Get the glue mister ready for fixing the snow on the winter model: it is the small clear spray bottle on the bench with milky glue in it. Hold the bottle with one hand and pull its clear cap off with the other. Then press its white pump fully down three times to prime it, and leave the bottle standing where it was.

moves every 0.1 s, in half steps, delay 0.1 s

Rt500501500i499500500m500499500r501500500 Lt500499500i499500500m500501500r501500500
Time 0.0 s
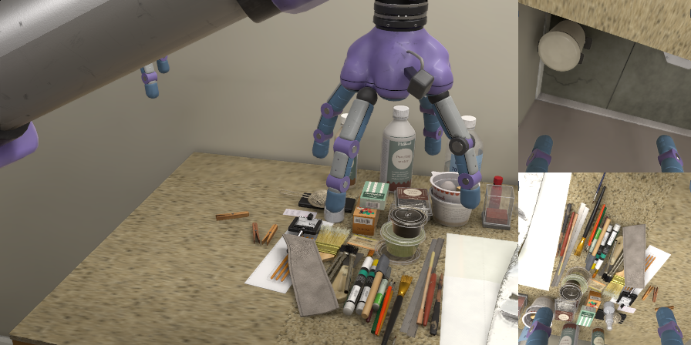C525 R542580426500600500428500570195t500390679i609500679m500609679r391500679 L435576522500600500572500430195t500610679i610500679m500390679r390500679

R501500503502500501500t500512500i488500500m500488500r512500500 Lt500488500i488500500m500512500r512500500
R502502505504500502500 L499502502499500497500i488500500m500512500r512500500
R503504515506500506500t500510499i490500499m500490499r510500499 L498504504497502494500t500490500i489500500m500511500r511500500
R505506525510498507500t500506499i490500499m500490499r510500499 L499504506494502490500t500494500i489500500m500511500r511500500
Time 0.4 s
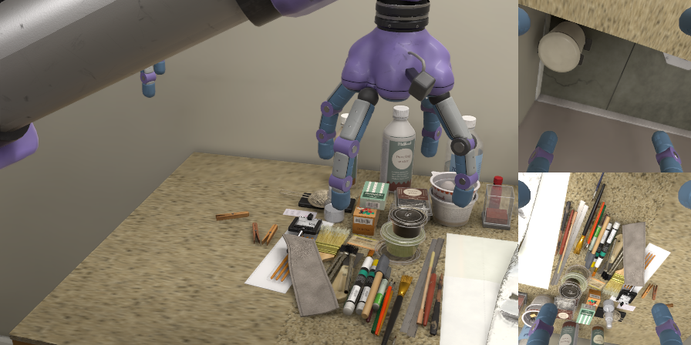C525 R542580427498600503428497570174t500403679i597500679m500597679r403500679 L435576523502600499571498430175t500597679i597500679m500403679r403500679

R508508536515498510500t500505500i489500500m500489500r511500500 L498502508492502485500t500495500i489500500m500511500r511500500
R509510546522500514500t500505500i488500500m500488500r512500500 L497502510491504479500t500495500i489500500m500511500r511500500
R510508553525500516500t500507500i487500500m500487500r513500500 L496504512490506476500t500493500i489500500m500511500r511500500
R509508555526500514500t500508500i488500500m500488500r512500500 L497502510490504476500t500492500i489500500m500511500r511500500
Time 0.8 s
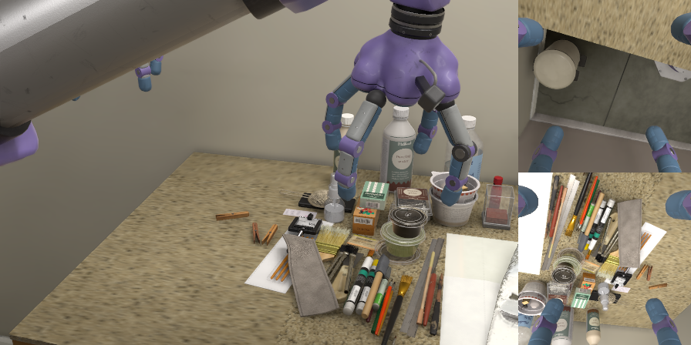C525 R543582435490599514429483568155t500409679i584500679m500584679r416500679 L435576524513599494568486428156t500591679i585500679m500415679r415500679

R507508554527500512500t500509500i488500500m500488500r512500500 L498502508491504475500t500492500i489500500m500511500r511500500
R506508553530500512500t500509500i488500500m500488500r512500500 L499500506491504475500t500491500i489500500m500511500r511500500
R506506553530500512500t500509500i488500500m500488500r512500500 L500502504493506476500t500491500i488500500m500512500r512500500
R502508551530502512500t500509500i488500500m500488500r512500500 L504502502493506476500t500491500i488500500m500512500r512500500
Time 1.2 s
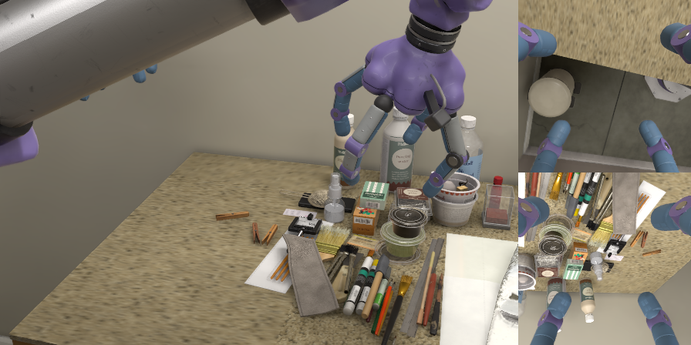C525 R544583447481593533431464563128t500421679i569500679m500569679r431500679 L436577525530594487562470428131t500580679i571500679m500429679r429500679

R501510548533502511500t500509500i488500500m500488500r512500500 L504504502493504476500t500491500i488500500m500512500r512500500
R499512545535502512500t500511500i488500500m500488500r512500500 L503504499491504475500t500489500i488500500m500512500r512500500
R500512538536504513500t500512500i488500500m500488500r512500500 L502504496491504475500t500488500i488500500m500512500r512500500
R502512535536504513500t500512500i488500500m500488500r512500500 L502504496493506476500t500488500i487500500m500513500r513500500
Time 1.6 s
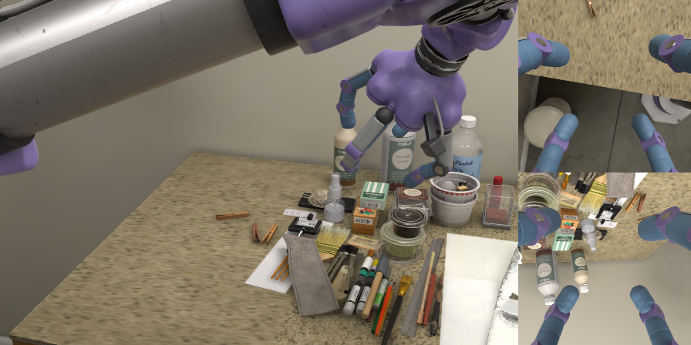C525 R544585458474581553435445553101t500434679i554500679m500554679r446500679 L437577525546586480553455428103t500567679i556500679m500444679r444500679

R502512530537506511500t500512500i488500500m500488500r512500500 L502504496493504476500t500488500i487500500m500513500r513500500
R503512529537508511500t500512500i489500500m500489500r511500500 L502504496493504476500t500487500i487500500m500513500r513500500
R500512525537508511500t500512500i495500500m500495500r505500500 L498506495493504476500t500487500i494500500m500506500r506500500
R502514526537510511500t500512500i496500500m500496500r504500500 L498502495493504476500t500487500i495500500m500505500r505500500
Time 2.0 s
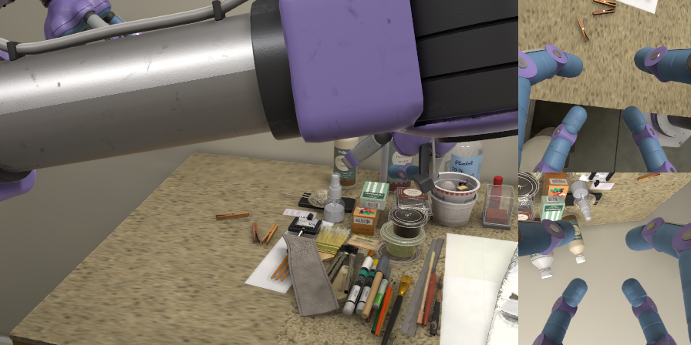C525 R545587465471562573443428539071t500450679i541500679m500541679r459500679 L438577524560576475541444429071t500550679i541500679m500459679r459500679

R499514527538512509500t500502500 L498504495493504476500t500497499i494500498m500506498r506500498
R496514528536512508500t500504498i488500496m500488496r512500496 L498502495494504474500t500492496i484500494m500516494r516500494
R493512530535514507500t500505500i499500500m500499500r501500500 L497504494494504474500t500496499i496500499m500504499r504500499
R489510533533516506500t500504501 L498502492493504476500t500491498i493500497m500507497r507500497
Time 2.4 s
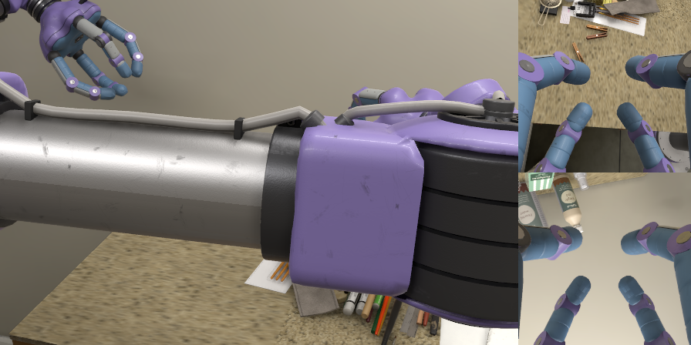C525 R544589471474539588450416523056t500458678i533500677m500533677r467500677 L438577523572563470528434430050t500539677i530500676m500470676r470500676

R486508535533518506500t500503501 L498502492493504476500t500490497i490500496m500510496r510500496
R484504534531522505500 L498502492493504476500t500501502i508500503m500492503r492500503
R480500533527524505500 L499504490494502474500
R480498528523526503500 L497504489494502474500
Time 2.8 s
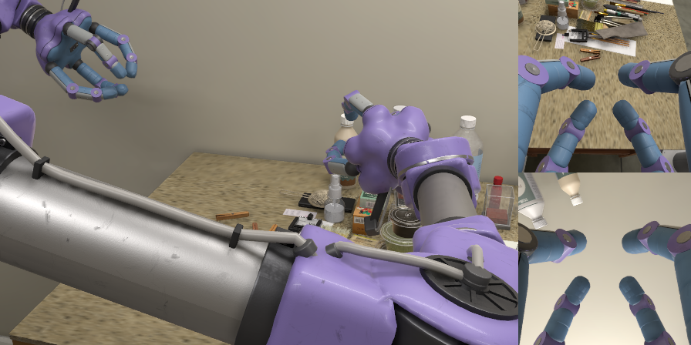C525 R542589478486517597456411510055t500462679i537500679m500537679r463500679 L438577521581548465514427433045t500534677i530500677m500470677r470500677

R482496520519526503500 L497504489493502476500
R482496513512528502500 L497502489493502476500
R484498505505526503500 L498504487493502476500
R484502500499526502500 L498504487494502474500
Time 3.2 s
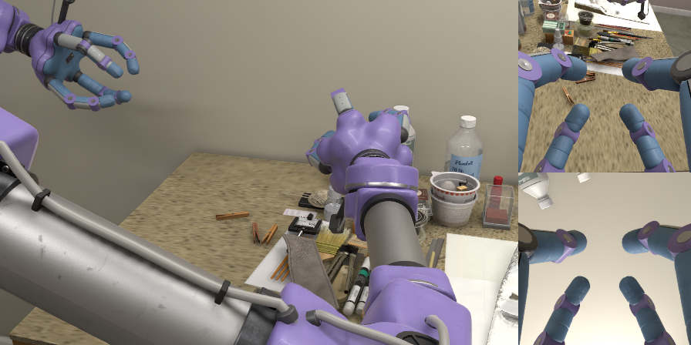C525 R538588482507506600460409508055t500462679i537500679m500537679r463500679 L437577518588528462498422437055t500537679i538500679m500462679r462500679

R487506500493524501500 L498504487494502474500
R484512500486522501500 L498504487494502474500
R486514501481518501500 L498502487493502476500
R487516502478514502500 L498502487493502476500
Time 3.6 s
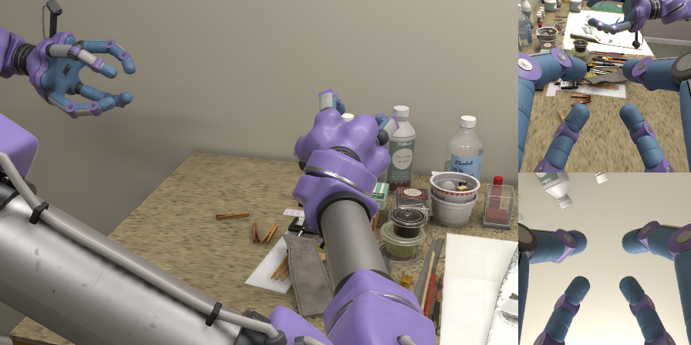C525 R536590482521512597463409520055t500462679i537500679m500537679r463500679 L437577515591512460484421440055t500537679i538500679m500462679r462500679

R489516503478512502500 L496502486494500474500
R489514508476512503500 L496504486494500474500
R491514513474510502500 L496502486493500476500
R491514518473506504500 L499502486493500476500
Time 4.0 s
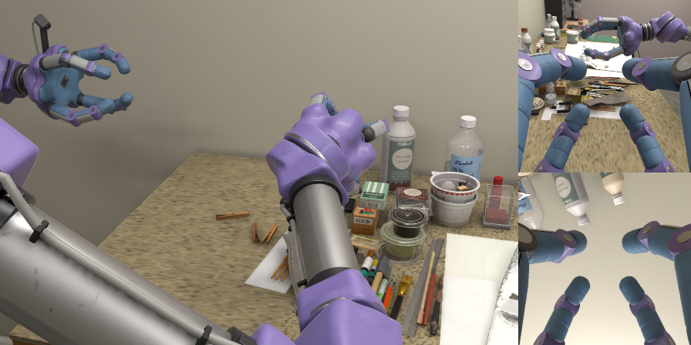C525 R534594483529529591466414538055t500462679i537500679m500537679r463500679 L436577513591494459470423444055t500537679i538500679m500462679r462500679

R492514519473504504500 L497502485494500474500
R492512523471502503500 L499504486495500475500
R493512526470502504500 L499504486494498477500
R495512527470500504500 L500502484493498476500
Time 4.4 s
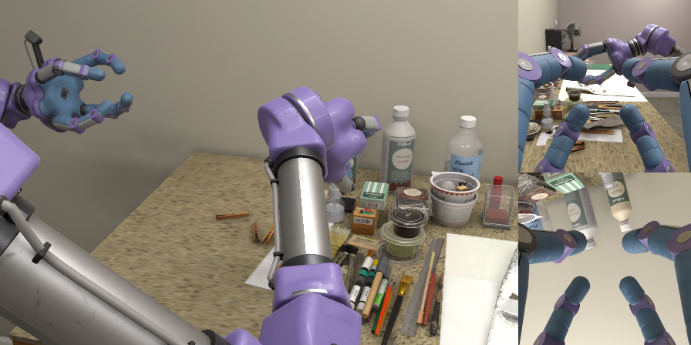C525 R532597487530547583469422555055t500462679i537500679m500537679r463500679 L436577510589476460456427447055t500537679i538500679m500462679r462500679

R496512525470500504500 L499500481493498476500
R495514527468500505500 L499502481493498476500
R495516527468500505500 L498502483494498474500
R496516525468500505500 L500502484494498474500
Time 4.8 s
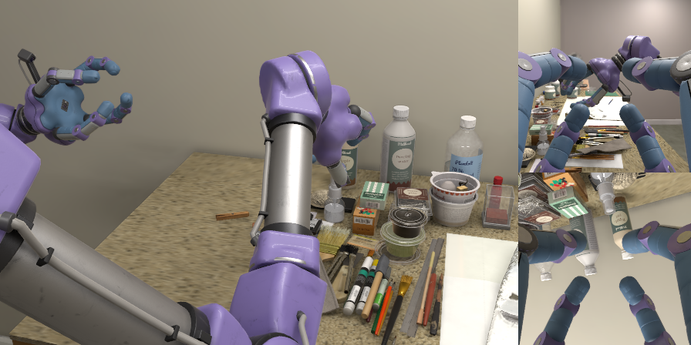C525 R531600492527565571471435570055t500462679i537500679m500537679r463500679 L435576506583458464445433450055t500537679i538500679m500462679r462500679

R498518521466500504500 L499502486495498479500
R498520521466498504500 L498500487496498482500
R496522520466498504500 L498500492496500486500
R496524520465498506500 L501502494498500492500
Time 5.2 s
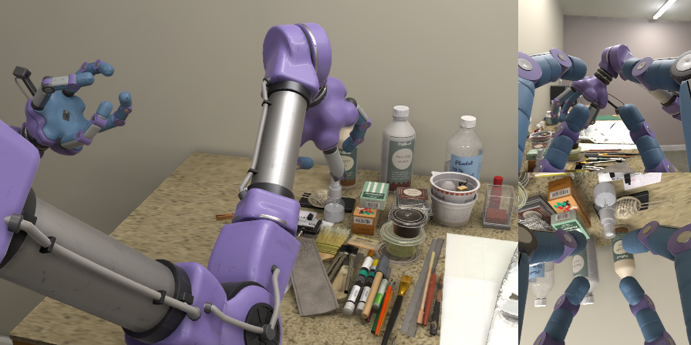C525 R530605496523581554472452583055t500462679i537500679m500537679r463500679 L434576503577445467436441451055t500537679i538500679m500462679r462500679

R493520517468496505500 L499500497
R491516513473496504500
R492510507481496501500 L500500500500500500500
R495506504488498501500 L500500500
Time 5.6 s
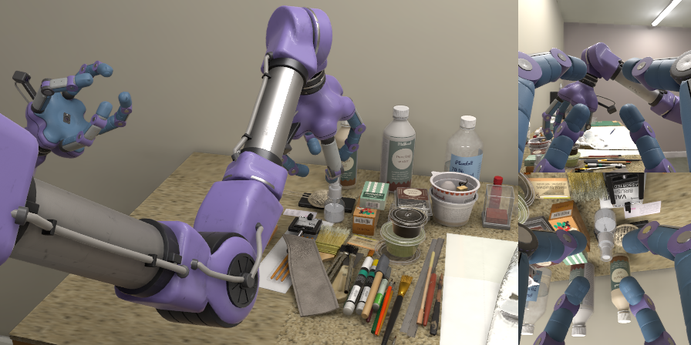C525 R528609499519591536471470591055t500462679i537500679m500537679r463500679 L434576503575443467435442451055t500537679i538500679m500462679r462500679

hold
R499500502497500501500
hold
R500500500
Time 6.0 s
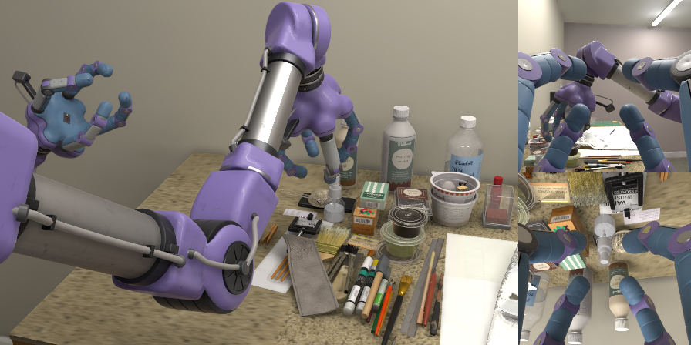C525 R528610499518593532470474592055t500462679i537500679m500537679r463500679 L434576503575443467435442451055t500537679i538500679m500462679r462500679

Rt500501500i499500500m500499500r501500500
R503502506499500502500t500510500i495500500m500495500r505500500
R509506516496500503500t500505500
R518512530491500504500t500505500i495500500m500495500r505500500
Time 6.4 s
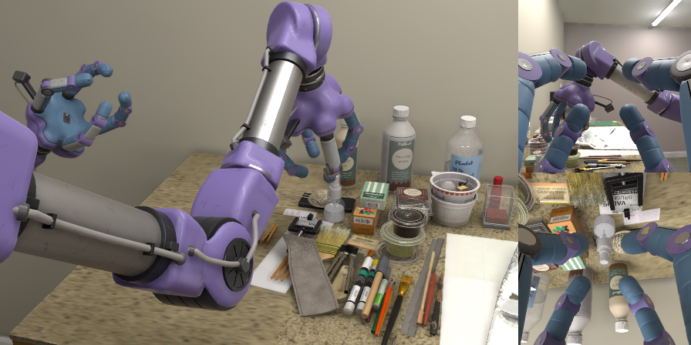C525 R528610500517593532470474592047t500468679i535500679m500535679r465500679 L434576503575443467435442451055t500537679i538500679m500462679r462500679

R523518542487500507500t500503500i495500500m500495500r505500500
R525518547486500509500t500501500i499500500m500499500r501500500
R523516542487500507500t500504499i494500498m500494498r506500498
R519514535488500505500t500501500i499500500m500499500r501500500
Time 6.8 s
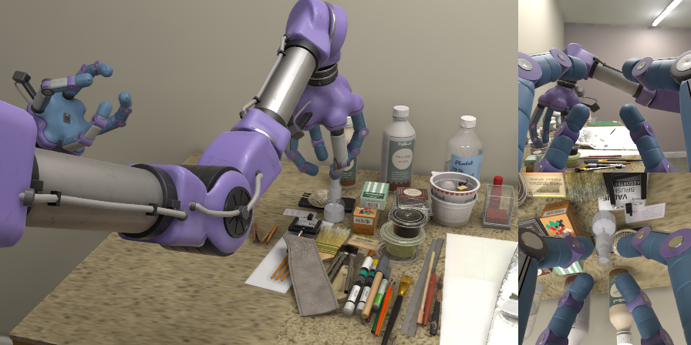C525 R533614508512597523471482594040t500471679i530500679m500530679r470500679 L434576503575443467435442451055t500537679i538500679m500462679r462500679

R517514532488500505500t500504499i494500498m500494498r506500498
R514522525492500502500t500500501i500500501m500500501r500500501
R511530517497502501500
R506536510500502500500
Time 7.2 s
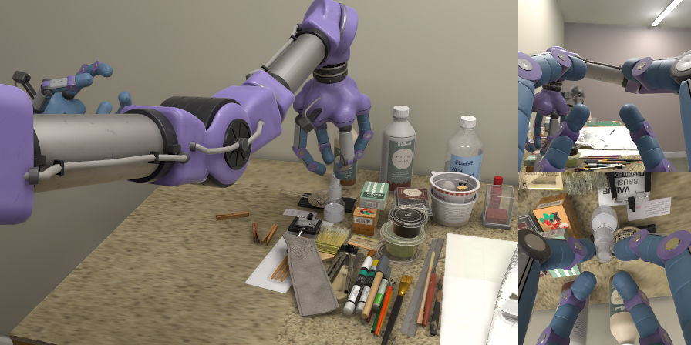C525 R536619514508599515472488595035t500473679i527500679m500528679r472500679 L434576503575443467435442451055t500537679i538500679m500462679r462500679

R503532506500500500500t500503500i498500500m500498500r502500500
R499524502t500506500i495500500m500495500r505500500
R500516500t500506500i495500500m500495500r505500500
R500510500t500506500i495500500m500495500r505500500
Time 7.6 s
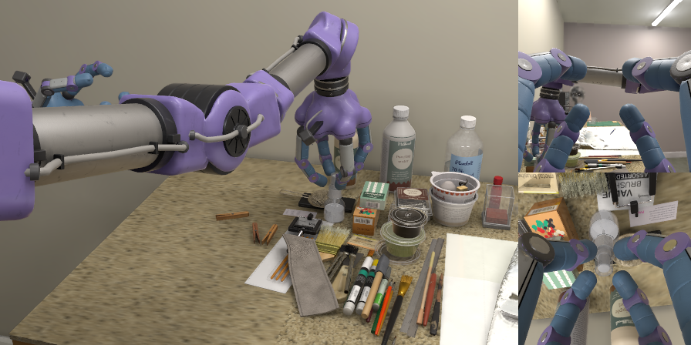C525 R536624514508599515472488595028t500477679i525500679m500525679r475500679 L434576503575443467435442451055t500537679i538500679m500462679r462500679

Rt500506500i495500500m500494500r506500500
Rt500506500i495500500m500494500r506500500
Rt500501500i494500500m500499500r506500500
Rt500500499i494500500r501500499
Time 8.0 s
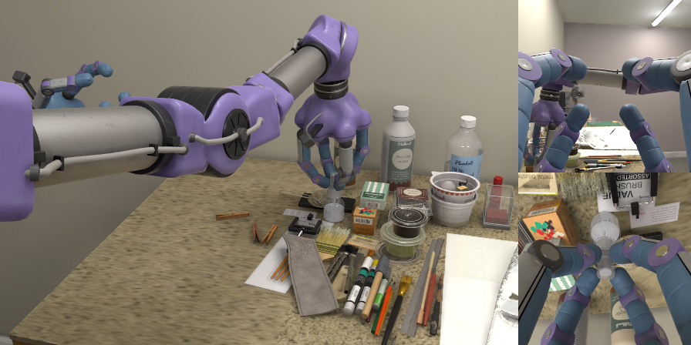C525 R537625515508599515472488595019t500482680i520500679m500521680r480500680 L434576503575443467435442451055t500537679i538500679m500462679r462500679

Rt500506497i496500498m500493497r505500497
Rt500510496i492500494m500487494r511500494
R499492497t500511495i490500493m500486493r514500493
R497480494
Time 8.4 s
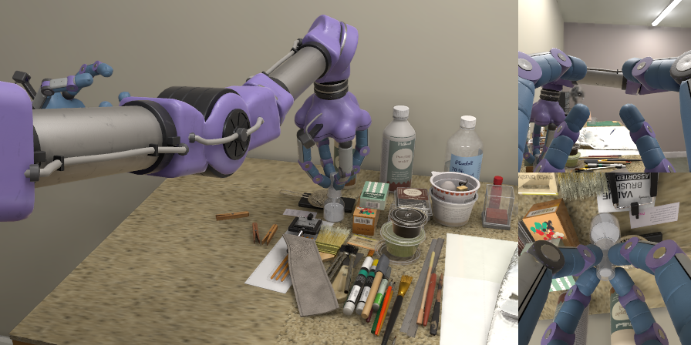C525 R536625514508599515472488595016t500484680i518501679m500520680r481500679 L434576503575443467435442451055t500537679i538500679m500462679r462500679

R495460488502498501500t500509496
R492440482503498504500i490499495r512501494
R481424476503496506500t500509495i489499494m500486493r513501493
R470416472507494508500t500511494i487499493m500484492r515501492
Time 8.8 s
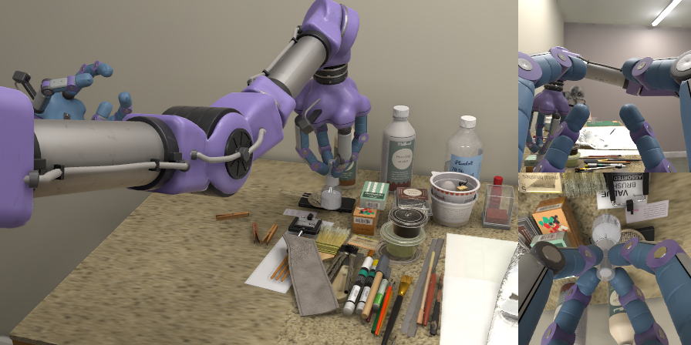C525 R535615512507598517471486595016t500484680i518501679m500520679r481500679 L434576503575443467435442451055t500537679i538500679m500462679r462500679

R451422473510490515500i486499492m500483491r516501491
R436434475514484521500t500511494m500482491
R426440476516482525500m500483491
R421444478518480526500i486498492r516501491
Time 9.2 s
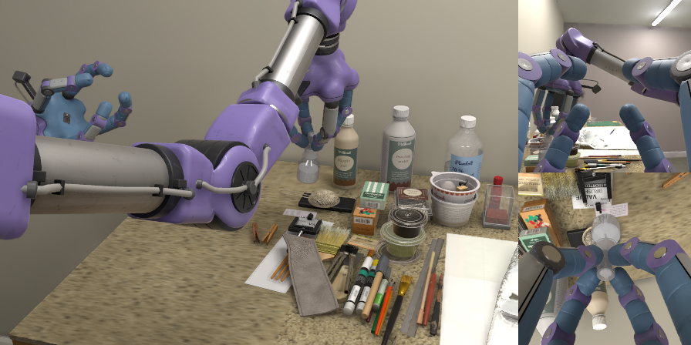C525 R523600507495596526465474590016t500484680i518501679m500520679r482500679 L434576503575443467435442451055t500537679i538500679m500462679r462500679

R417446478517480527500
R417446478517480527500
R418446479517480527500
R418446479517480527500
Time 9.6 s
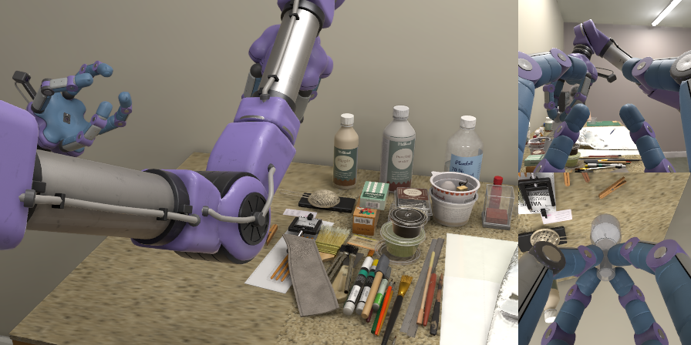C525 R505588502475590537460456580016t500484680i518500679m500520679r482500679 L434576503575443467435442451055t500537679i538500679m500462679r462500679

R417446480517480527500
R416444480518480526500
R416446480518480526500
R417446480520480527500
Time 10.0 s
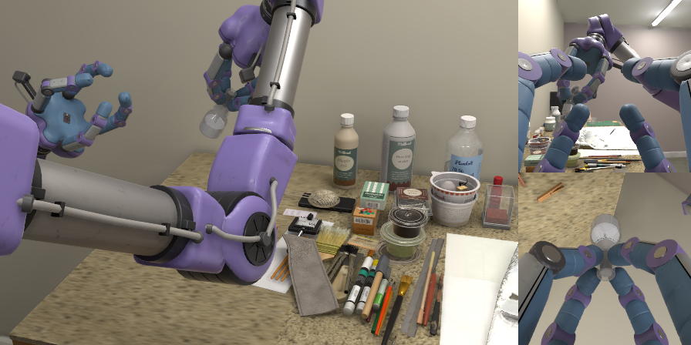C525 R487576498455578543459439568016t500484680i518500679m500520679r482500679 L434576503575443467435442451055t500537679i538500679m500462679r462500679

R417446480519480528500
R417446480519480528500
R424450482516482525500
R433456485515484522500
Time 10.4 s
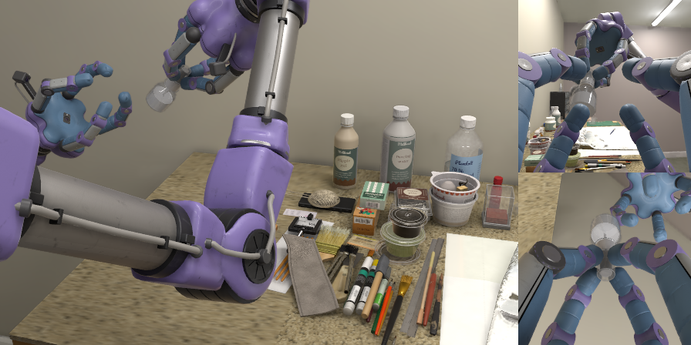C525 R469565494437563545463424553016t500484680i518500679m500520679r482500679 L434576503575443467435442451055t500537679i538500679m500462679r462500679

R449466489512486516500
R466478491508490511500
R482486495505496507500r516502491
R492494498
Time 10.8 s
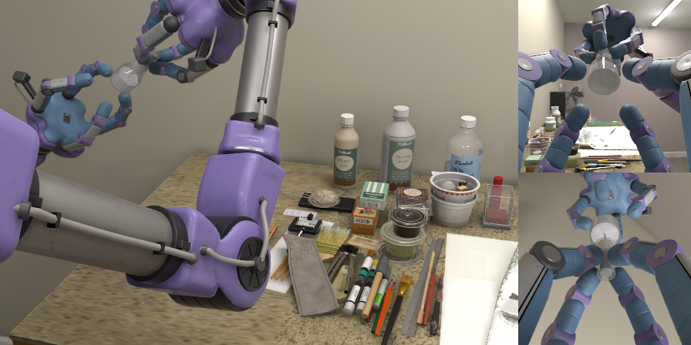C525 R459558492428553544466417544016t500484680i518500679m500520679r482500679 L434576503575443467435442451055t500537679i538500679m500462679r462500679

hold
hold
hold
R494506503
R484514509t500517490i478498487m500475485r524502486
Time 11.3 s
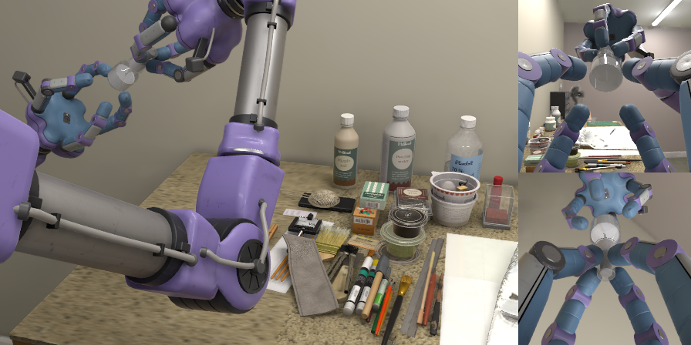C525 R459558492427552545467416544016t500484679i518500679m500520679r482500679 L434576503575443467435442451055t500537679i538500679m500462679r462500679

R473522513t500522485i471498480m500467478r531502479
R469524515502500501500t500523486i470498480r531502479
R470524513m499466478
R475520512r531501479 Lt500494500i494500500m500506500r506500500
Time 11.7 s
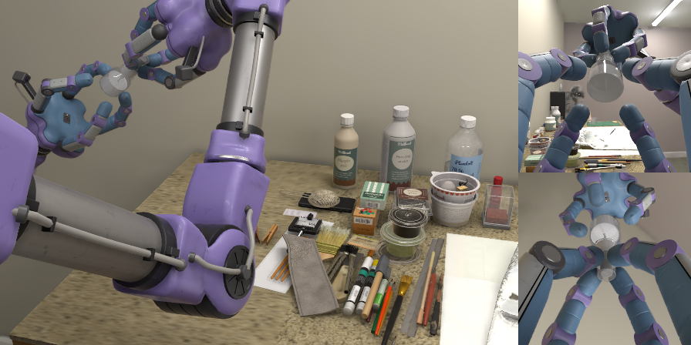C525 R454562494427551545468416543014t500485679i517501678m500520679r482501679 L434576503575443467435442451055t500537679i538500679m500462679r462500679

R482512508t500520488i474498483m499469481r528501482
R489508503t500516491i479498488m500476486r523502487 Lt500494500i494500500m500506500r506500500
R495504502i479498487m500475485 Lt500494500i494500500m500506500r506500500
Rr523502486 Lt500494500i494500500m500506500r506500500
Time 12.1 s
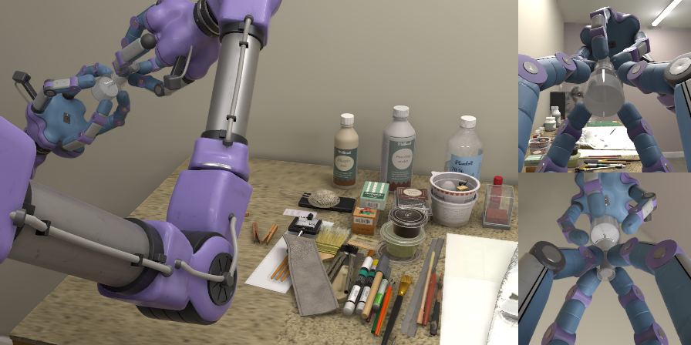C525 R450565496427551545468416543015t500485679i517500678m500519679r482500679 L434576503575443467435442451044t500531679i532500679m500468679r468500679

R500498500499500502500 Lt500494500i494500500m500506500r506500500
Lt500499499i498500499m500501499r506500499
Lt500494497i492500496m500509496r508500496
R500500500 Lt500486492i480500489m500521489r519500489
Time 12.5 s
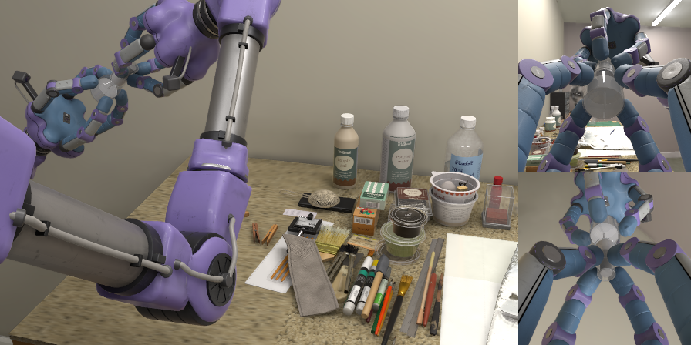C525 R450565496426551545468416543015t500485679i517500678m500519679r482500679 L434576503575443467435442451037t500528680i529500680m500471680r473500680

Lt500478488i469500482m500531482r529500482
R504498497t500517490i477498486m499474484r524502485 Lt500477487i468500480m500532480r531500481
R508494498t500520488i474498484m499471482r527502483 Lt500478488i468500481m500532481r530500482
R512490495t500522486i472498481m500468479r530502480
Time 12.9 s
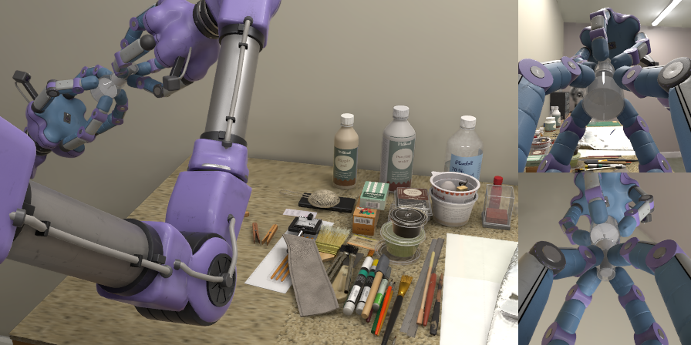C525 R450565496426551545468416543015t500485679i517500678m500519679r482500679 L435576503575443467435442451033t500526678i527500678m500473678r474500678

R514490494i470498480m500467478r531502479 Li469501482
R515488492
R517486493t499520488i474498483m500470481r528502482
R518486492t499516490i479498487m500475485r523502486
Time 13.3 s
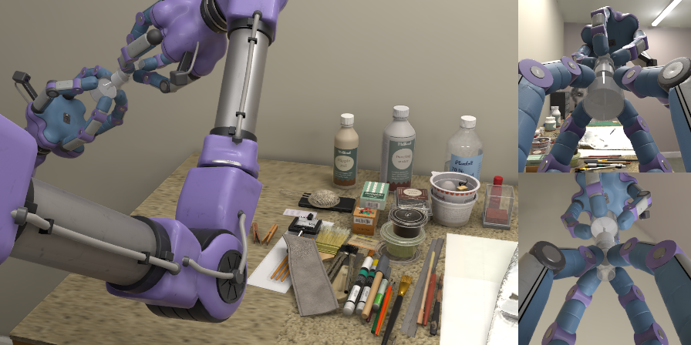C525 R453563494426551545468416543014t500485679i517500678m500519679r482500679 L434576503575443467435442451033t500526678i527500678m500473679r474500678

R521484491
R524482490
R526482489
R526482489
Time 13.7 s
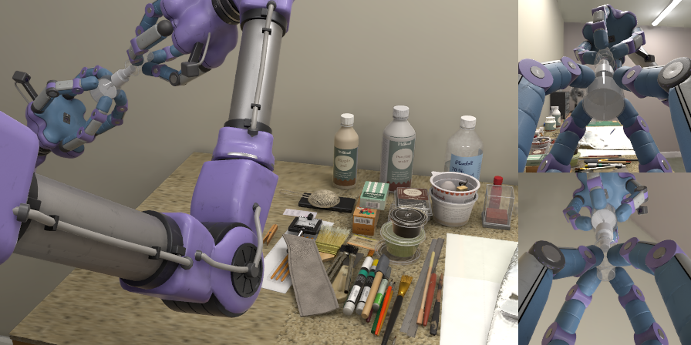C525 R458559492426551545468416543015t500485679i517500678m500519679r482500679 L434576503575443467435442451033t500526678i527500678m500473679r474500678

R524482490
R520484493
R514488494
hold
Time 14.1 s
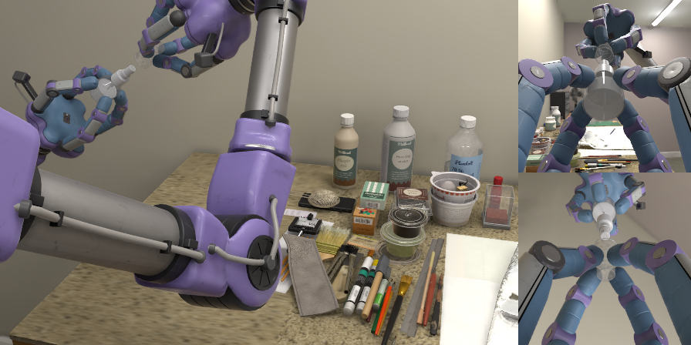C525 R462556490426551545468416543015t500485679i517500678m500519679r482500679 L434576503575443467435442451033t500526678i527500678m500473679r474500678

hold
hold
R504512500500502496500
R510526503498504492500 Lm502531482r530499482
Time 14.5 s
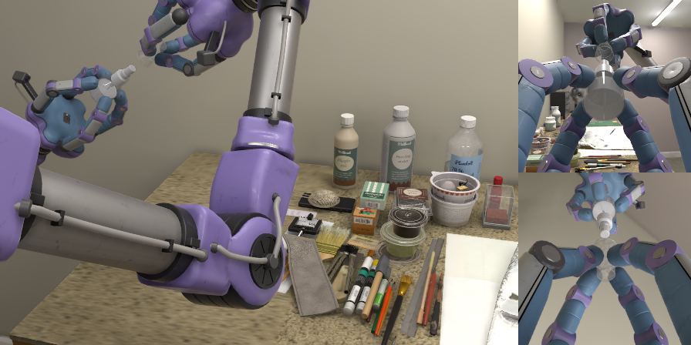C525 R463555490427551545468416543015t500485679i517500678m500519679r482500679 L434576503575443467435442451033t500526678i527500678m500473679r474500678

R514546508495506484500
R519562510492510477500
R525578513490512472500
R529588513489514469500t499518490i476499485m499472483r526502484
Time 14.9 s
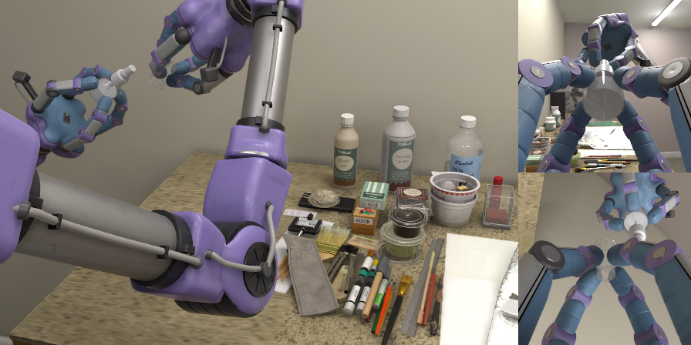C525 R467566492436562546460422549015t500485679i517500678m500519679r482500679 L434576503575443467435442451033t500525678i527500678m500473679r474500678

R530594516490514467500t499517490i478499486m499473484r525502485
R528592515488514467500t499519488i475499483m500471481r528502482
R525590513486514467500t499521487i472499481m500468479r530502480
R518586512482514470500t499522486i471498480m500467477r532502478
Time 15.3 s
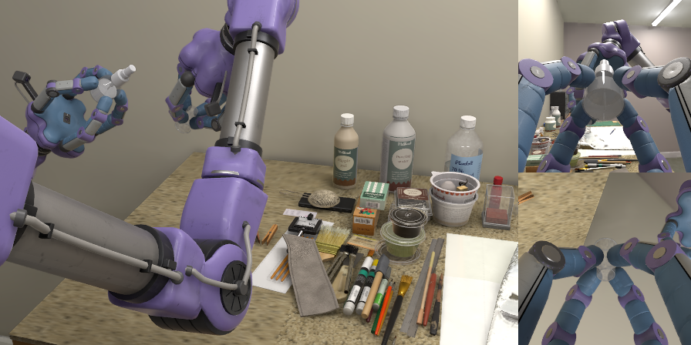C525 R474587495457578546449437559015t500485679i517501678m500519679r482500679 L434576503575443467435442451033t500525678i527500678m500473679r474500678

R512584511478514472500t499522486
R508580511476514473500t499522486m500467478
R505578512475514475500
R505576512474512477500
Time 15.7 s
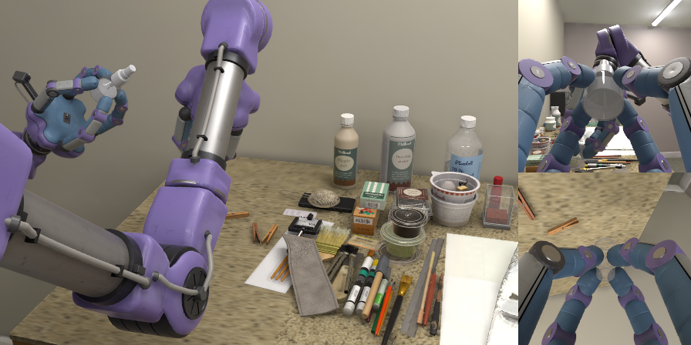C525 R477605497477591536445458572014t500485679i517500678m499519679r482500679 L434576503575443467435442451033t500525678i527500678m500473679r474500678

R506574510474512477500
R504572509475512475500
R502568508476510478500
R502564508481508481500
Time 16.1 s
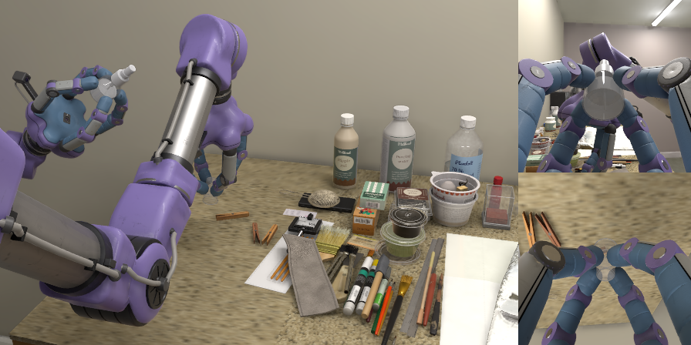C525 R479621498494598519447481582014t500485679i517500678m499519679r482500679 L434576503575443467435442451033t500525678i527500678m500473679r474500678

R502558505489506487500
R501554503
R501546503
R500540500t499520488i474498483m501470481r529502481
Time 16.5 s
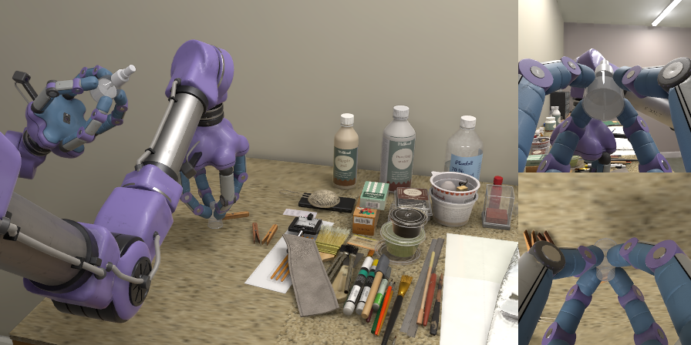C525 R480633499502599511448491585014t500485679i517500678m499519679r482500679 L434576503575443467435442451033t500525678i527500678m500473679r474500678

R500528500t499519489i476498484m501472482r527502482
R500518500t499516491i480498488m500476486r523502486
Rt499516491
Rt499516491
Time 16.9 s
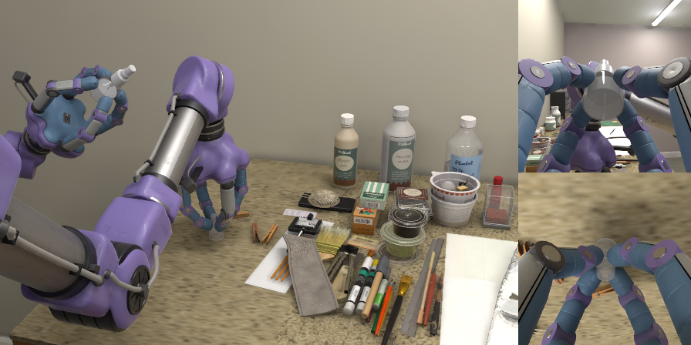C525 R480638499502599512448491585015t500485679i517500678m500519679r482500679 L434576503575443467435442451033t500525678i527500678m500473679r474500678

Rt499516491
Rt499516491
Rt499513493i483499490m500480489r519501489
Rt500504498i494500497m500493497r507500497
Rt500499500i501500500m500501500r499500500
Rt500497500i503500500m500503500r497500500
Rt500495499i505500499m500504499r495500499
Rt500490499i508500499m500507499r492500499
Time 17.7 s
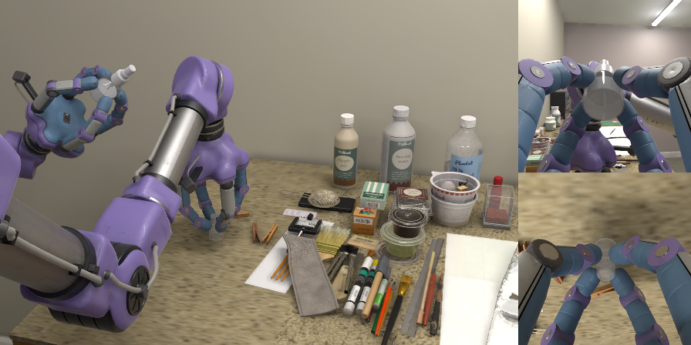C525 R480638499502599512448491585020t500482679i520500679m500522679r480500679 L434576503575443467435442451033t500525678i527500678m500473679r474500678

Rt500493500i506500501r494500500
R500500500i503500501m500502500r498500500
R500498500m500499500
R500488500t500501500r501500500
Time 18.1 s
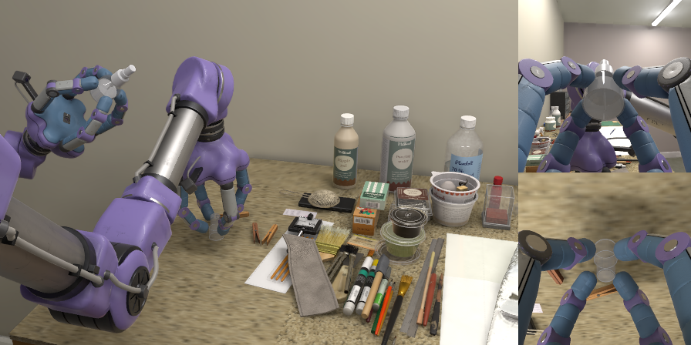C525 R480638499502599512448491585033t500474679i526500679m500527679r474500678 L434576503575443467435442451033t500525678i527500678m500473679r474500678

R500474500
R500454500
R498436499501500503500t500505500i495500500m500496500r504500500
R495426497509496509500t500505500
